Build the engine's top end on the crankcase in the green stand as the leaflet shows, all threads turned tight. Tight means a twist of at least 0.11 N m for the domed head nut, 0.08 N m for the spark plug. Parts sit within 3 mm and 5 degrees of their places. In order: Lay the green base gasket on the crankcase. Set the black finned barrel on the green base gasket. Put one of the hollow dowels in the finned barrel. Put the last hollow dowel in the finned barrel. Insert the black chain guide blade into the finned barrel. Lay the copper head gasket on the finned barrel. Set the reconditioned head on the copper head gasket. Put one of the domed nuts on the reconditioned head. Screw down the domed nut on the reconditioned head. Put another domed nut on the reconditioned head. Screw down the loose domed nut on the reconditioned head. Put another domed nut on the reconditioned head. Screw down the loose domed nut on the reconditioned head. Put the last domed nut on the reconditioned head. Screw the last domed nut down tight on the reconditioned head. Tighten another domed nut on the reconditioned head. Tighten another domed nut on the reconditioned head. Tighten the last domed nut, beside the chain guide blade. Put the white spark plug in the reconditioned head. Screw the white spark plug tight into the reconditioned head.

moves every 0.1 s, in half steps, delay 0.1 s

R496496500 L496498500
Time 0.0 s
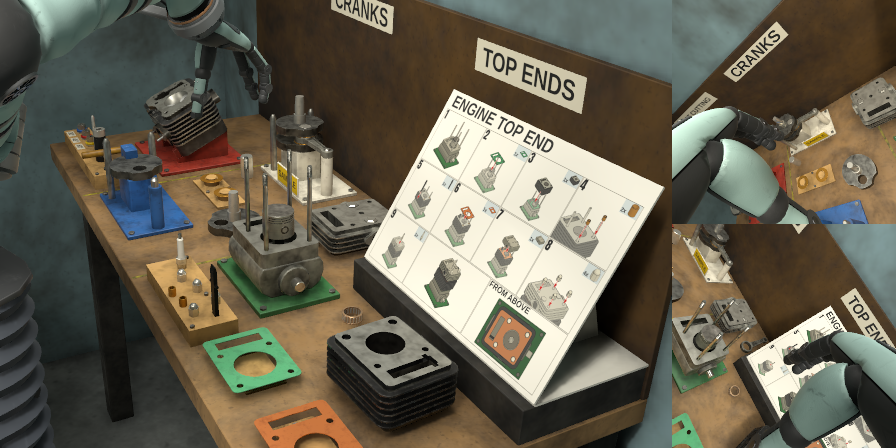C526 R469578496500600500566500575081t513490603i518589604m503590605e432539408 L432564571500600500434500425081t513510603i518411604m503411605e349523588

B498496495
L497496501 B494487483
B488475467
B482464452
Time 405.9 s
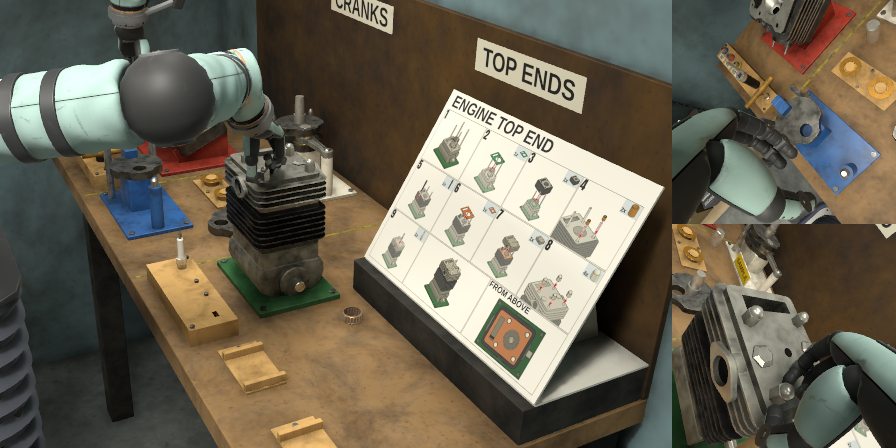C526 R477620536499600500548500587013t514522590i514557592m506537562e460560443 L419606602519591462542458419032t513484605i520439605m505438605e352541623

hold
hold
hold
R497496501
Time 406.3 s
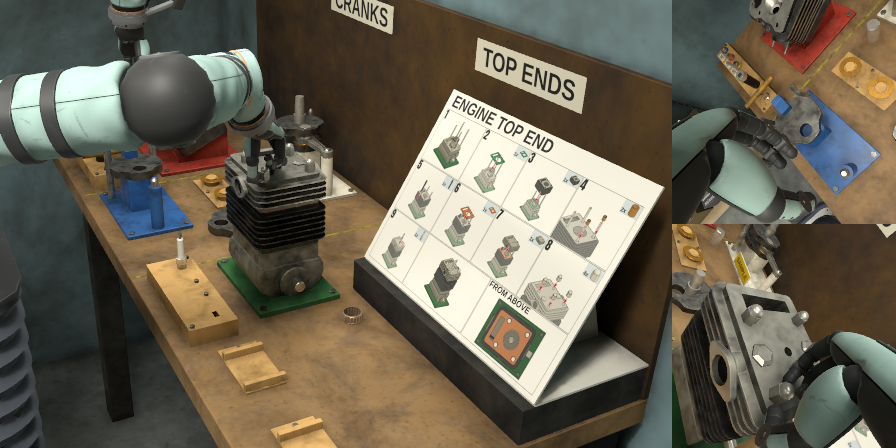C526 R477620536499600500548500587013t514522590i514557592m506537562e460560443 L419606602519591462542458419032t513484605i520439605m505438605e352541623

hold
hold
hold
R500498500
R502498501t501502500i501497500
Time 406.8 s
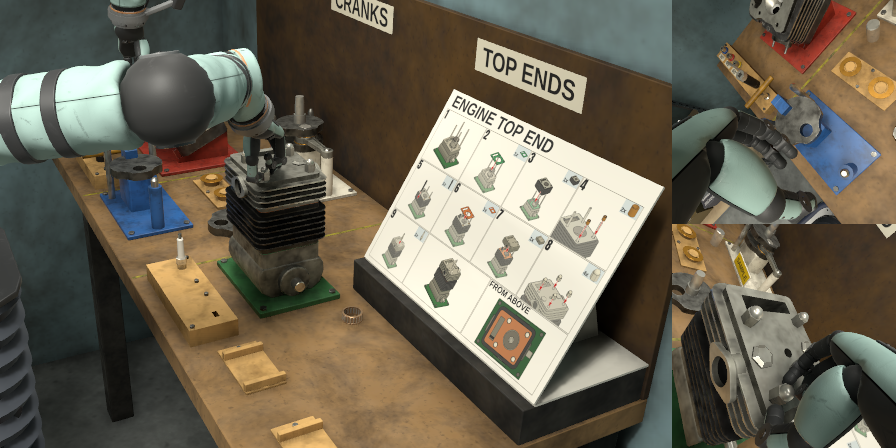C526 R477620537500600500548500587013t514522590i514557592m506537562e460560444 L419606601519591462542458419032t513484605i520439605m505438605e352541623

Rt501504500i501495500
Rt501504500i501495500
Rt500503500i500495500
Rt500502500i500495500
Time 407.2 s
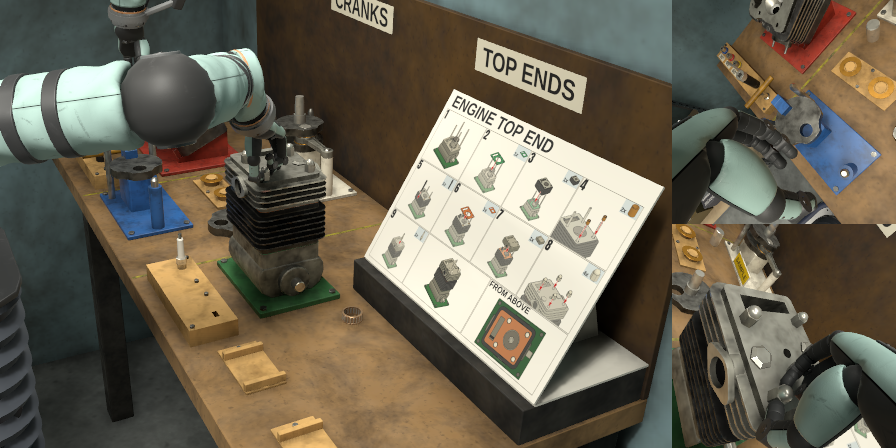C526 R477620537499600500548500587007t515525590i515552592m506537562e460560444 L419606602519591462542458419032t513484605i520439605m505438605e352541623

Rt500497500i501495500
Rt500501499i501497498
R498498499498500499500t501509496i502491494m500500498
Rt502517492i503485490m500500497
Rt502518491i503484489
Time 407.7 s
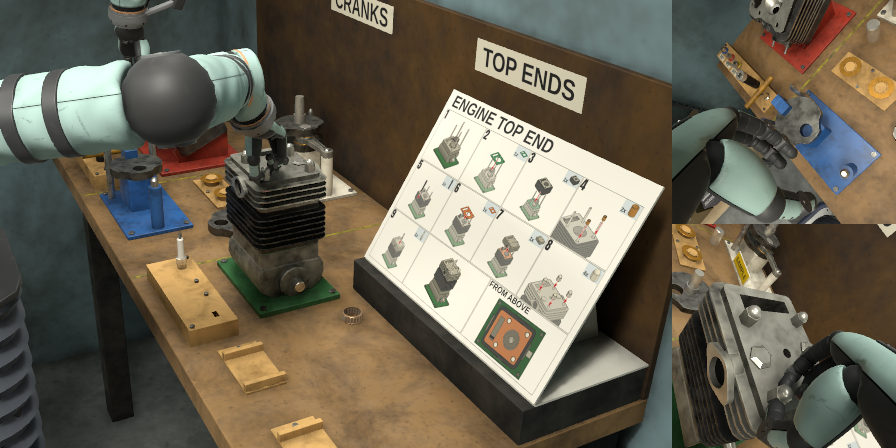C526 R477620537500600500548500587004t515526590i516549591m506537562e460560444 L419606602519591462542458419032t513484605i520439605m505438605e352541623

R497496498500506500500t502518490i503482488m500500497
R498496496500540500500t503519490i504482488
R498498496500578500500m500500497
R496498495501594498500t503518489
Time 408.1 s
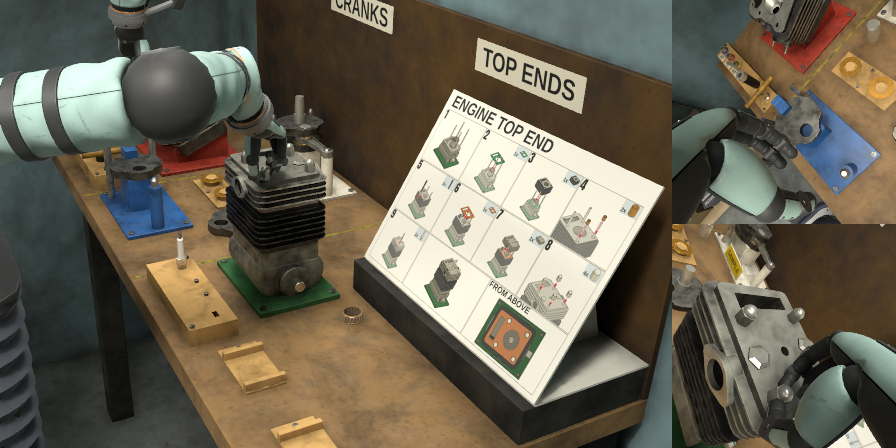C526 R477620537500600499559501580004t514527590i516549592m506537558e460559446 L419606602519591462542458419032t513484605i520439605m505438605e352541623

R496496495501590498500
R498496496501556498500i504481487m500500498
hold
R498498496500504500500
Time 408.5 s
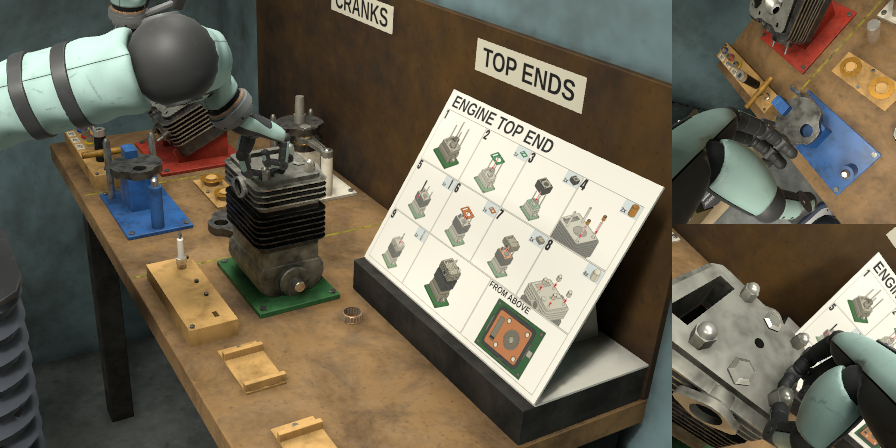C526 R477620537500600500594500534004t511527590i515549592m506537556e460554456 L419606602519591462542458419032t513484605i520439605m505438605e352541623

Rt507519488m500501498
hold
R499498497500500500500
hold
hold
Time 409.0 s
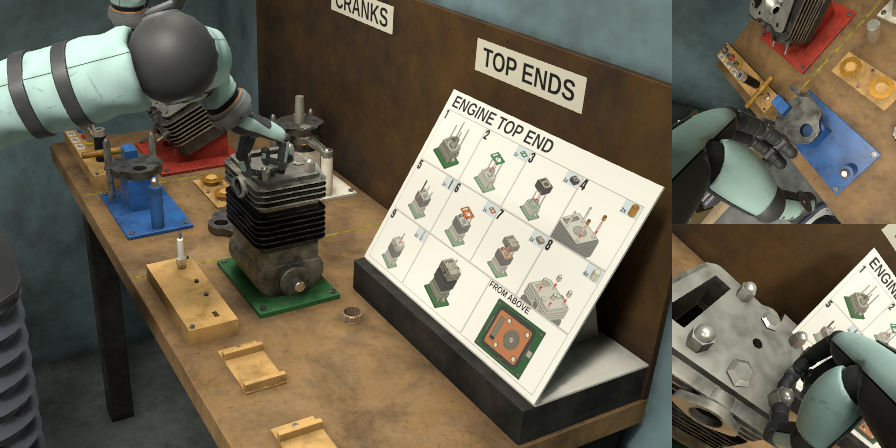C526 R477620537500600500594499533005t511526590i516549592m506538553e460554457 L419606602519591462542458419032t513484605i520439605m505438605e352541623

hold
Rt506517490i503484489
Rt503507497i501493496
Rt500499500i500501500
hold
Rt500498500i500502500
R498496499t500497500i500503500
Rt500495500i499505500
Rt501495500i499506500m500499504
Rt502499500m500500505
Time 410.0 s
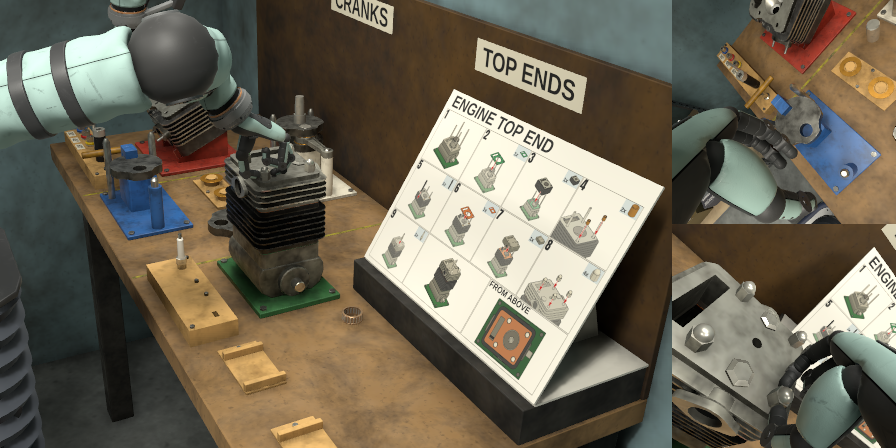C526 R477620537500600500594500533010t511523590i515553592m506538553e459554457 L419606602519591462542458419032t513484605i520439605m505438605e352541623

Rt503501500m500500505
Rm500500505
R499480497
R499458497499498502500i500500499m499499503
